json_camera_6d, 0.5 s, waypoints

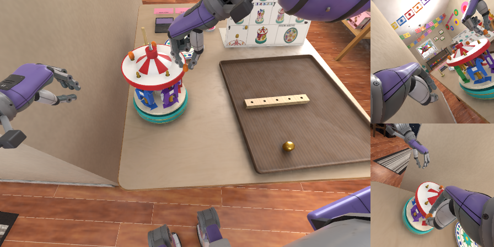R 1 -157 393, 0 51 86, -96 -25 15, 3, tips 15 33 124, 16 58 126, 6 45 62, -10 43 56. L -296 -84 394, 10 2 100, -17 99 -1, 10, tips 15 -34 125, 21 -60 126, 4 -59 125, -12 -60 122. Base. Head -18 59. Camera 1204, 0 -51 -86
{"right": {"position": [0.001, -0.157, 0.393], "rotation": [-0.291, 0.825, -0.484, -0.957, -0.249, 0.150], "gripper": 0.003, "thumb": [0.015, 0.033, 0.124], "index": [0.016, 0.058, 0.126], "middle": [0.006, 0.045, 0.062], "ring": [-0.010, 0.043, 0.056]}, "left": {"position": [-0.296, -0.084, 0.394], "rotation": [0.981, 0.166, -0.098, -0.167, 0.986, -0.006], "gripper": 0.010, "thumb": [0.015, -0.034, 0.125], "index": [0.021, -0.060, 0.126], "middle": [0.004, -0.059, 0.125], "ring": [-0.012, -0.060, 0.122]}, "base": [0.000, 0.000, 0.000], "head": [-0.318, 1.036]}

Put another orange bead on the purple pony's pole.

{"right": {"position": [-0.050, -0.160, 0.381], "rotation": [0.009, 0.862, -0.507, -1.000, 0.004, -0.011], "gripper": 0.000, "thumb": [0.018, 0.044, 0.121], "index": [0.018, 0.048, 0.123], "middle": [0.006, 0.045, 0.062], "ring": [-0.010, 0.044, 0.056]}, "left": {"position": [-0.297, -0.084, 0.394], "rotation": [0.981, 0.166, -0.098, -0.167, 0.986, -0.005], "gripper": 0.010, "thumb": [0.015, -0.034, 0.124], "index": [0.021, -0.060, 0.126], "middle": [0.004, -0.060, 0.125], "ring": [-0.012, -0.061, 0.122]}, "base": [0.000, 0.000, 0.000], "head": [-0.318, 1.036]}
